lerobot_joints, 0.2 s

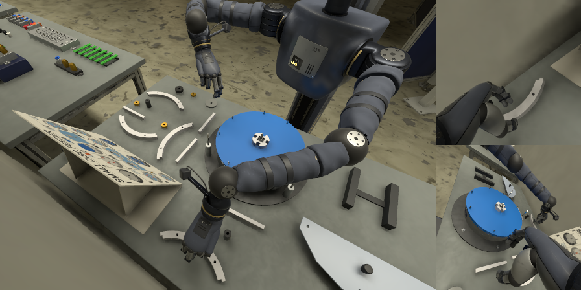R joints 89 60 -77 118 107 -66 -18, 439 -151 172, 0 0 -100, 26 97 0, 58, tips 15 10 124, 24 83 125, 6 83 125, -10 40 66, -21 39 60. L joints 81 19 -81 44 51 -63 53, 778 226 46, 0 0 -100, -94 -35 0, 32, tips 15 -24 124, 24 -71 125, 6 -71 125, -10 -40 66, -22 -39 60. Torso joints 603. Base. Camera 812 346 641, -38 -47 -80, -79 61 1
{"right_j1.pos": 89.1, "right_j2.pos": 60.4, "right_j3.pos": -76.7, "right_j4.pos": 118.0, "right_j5.pos": 106.6, "right_j6.pos": -66.0, "right_j7.pos": -18.0, "right_grip.pos": 60, "right_thumb_x.pos": 14.8, "right_thumb_y.pos": 10.4, "right_thumb_z.pos": 124.4, "right_index_x.pos": 23.5, "right_index_y.pos": 83.1, "right_index_z.pos": 125.2, "right_middle_x.pos": 6.0, "right_middle_y.pos": 83.1, "right_middle_z.pos": 124.9, "right_ring_x.pos": -9.9, "right_ring_y.pos": 39.8, "right_ring_z.pos": 66.0, "right_little_x.pos": -21.1, "right_little_y.pos": 38.7, "right_little_z.pos": 60.0, "left_j1.pos": 80.7, "left_j2.pos": 19.1, "left_j3.pos": -80.7, "left_j4.pos": 44.1, "left_j5.pos": 50.9, "left_j6.pos": -62.8, "left_j7.pos": 52.7, "left_grip.pos": 33, "left_thumb_x.pos": 15.0, "left_thumb_y.pos": -23.7, "left_thumb_z.pos": 124.3, "left_index_x.pos": 23.6, "left_index_y.pos": -70.6, "left_index_z.pos": 125.1, "left_middle_x.pos": 6.1, "left_middle_y.pos": -70.6, "left_middle_z.pos": 125.4, "left_ring_x.pos": -9.9, "left_ring_y.pos": -40.1, "left_ring_z.pos": 66.1, "left_little_x.pos": -21.6, "left_little_y.pos": -39.2, "left_little_z.pos": 59.8, "t1.pos": 603.0, "forward.pos": 0.0, "left.pos": 0.0, "turn_left.pos": 0.0}

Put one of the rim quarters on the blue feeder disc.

{"right_j1.pos": 89.1, "right_j2.pos": 60.4, "right_j3.pos": -76.7, "right_j4.pos": 118.0, "right_j5.pos": 106.6, "right_j6.pos": -66.0, "right_j7.pos": -18.0, "right_grip.pos": 60, "right_thumb_x.pos": 14.9, "right_thumb_y.pos": 10.7, "right_thumb_z.pos": 124.4, "right_index_x.pos": 23.5, "right_index_y.pos": 83.3, "right_index_z.pos": 125.2, "right_middle_x.pos": 6.6, "right_middle_y.pos": 82.5, "right_middle_z.pos": 124.7, "right_ring_x.pos": -10.0, "right_ring_y.pos": 39.8, "right_ring_z.pos": 65.8, "right_little_x.pos": -20.8, "right_little_y.pos": 38.6, "right_little_z.pos": 60.1, "left_j1.pos": 79.3, "left_j2.pos": 18.6, "left_j3.pos": -80.8, "left_j4.pos": 43.0, "left_j5.pos": 50.1, "left_j6.pos": -61.3, "left_j7.pos": 52.9, "left_grip.pos": 34, "left_thumb_x.pos": 15.2, "left_thumb_y.pos": -23.4, "left_thumb_z.pos": 124.3, "left_index_x.pos": 23.3, "left_index_y.pos": -70.5, "left_index_z.pos": 125.3, "left_middle_x.pos": 6.1, "left_middle_y.pos": -70.7, "left_middle_z.pos": 125.4, "left_ring_x.pos": -9.9, "left_ring_y.pos": -40.1, "left_ring_z.pos": 66.4, "left_little_x.pos": -21.4, "left_little_y.pos": -39.3, "left_little_z.pos": 59.8, "t1.pos": 603.0, "forward.pos": 0.0, "left.pos": 0.0, "turn_left.pos": 0.0}
